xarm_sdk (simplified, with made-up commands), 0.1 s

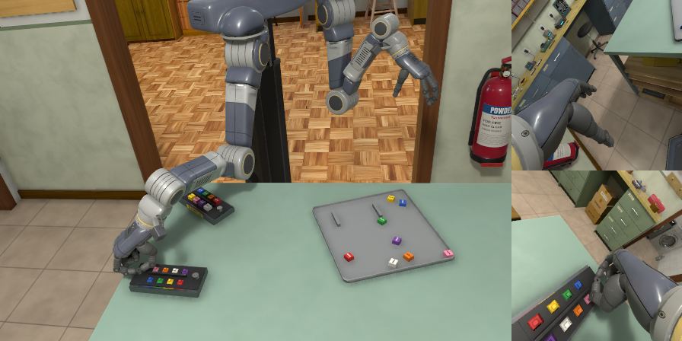R 166 -736 27, 1 0 -100, -55 -83 -1, 3, tips 17 34 106, 18 59 108, 7 45 63, -10 43 56, -22 42 51. L 371 200 138, 0 0 -100, -100 0 0, 96, tips 15 12 123, 21 -106 124, 4 -106 125, -13 -107 122, -28 -104 102. Base. Camera 940 -1014 775, -62 56 -55, 72 68 -12
right.set_servo_cartesian([165.8, -735.5, 27.2, -179.7, -0.7, -33.6])
right.set_gripper_position(26)
right.move_thumb(16.9, 33.8, 105.8)
right.move_index(18.2, 58.9, 108.0)
right.move_middle(6.6, 44.5, 62.9)
right.move_ring(-9.9, 42.9, 55.8)
right.move_little(-21.8, 41.5, 50.9)
left.set_servo_cartesian([370.8, 200.4, 137.7, 179.9, 0.2, -90.0])
left.set_gripper_position(850)
left.move_thumb(15.1, 12.0, 123.1)
left.move_index(21.1, -105.7, 124.2)
left.move_middle(4.0, -106.2, 125.3)
left.move_ring(-12.5, -106.9, 121.5)
left.move_little(-28.1, -104.4, 102.2)
base.move(0.0, 0.0, 0.0)

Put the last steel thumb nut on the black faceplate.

right.set_servo_cartesian([165.4, -734.8, 26.2, -179.7, -0.1, -58.1])
right.set_gripper_position(0)
right.move_thumb(17.6, 38.8, 103.8)
right.move_index(19.2, 51.9, 104.1)
right.move_middle(6.6, 44.6, 62.8)
right.move_ring(-10.0, 43.2, 55.7)
right.move_little(-21.4, 41.5, 50.9)
left.set_servo_cartesian([370.7, 200.2, 137.8, 179.9, 0.2, -90.0])
base.move(0.0, 0.1, 0.0)
